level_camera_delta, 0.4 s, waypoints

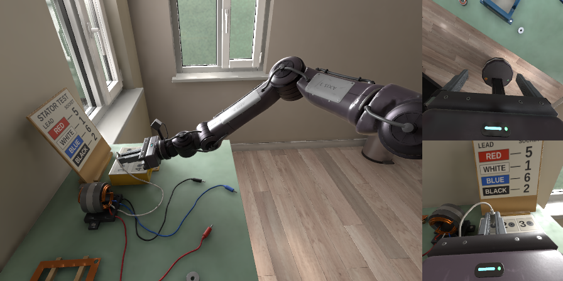R -288 452 580, -98 21 -6, -6 0 100, 10. L 177 254 -152, 0 100 0, -47 0 88, 110. Base. Camera 534, -1 56 83, 100 1 0

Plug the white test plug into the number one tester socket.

R501510500500500500490 L500500500500500500500 B500500500
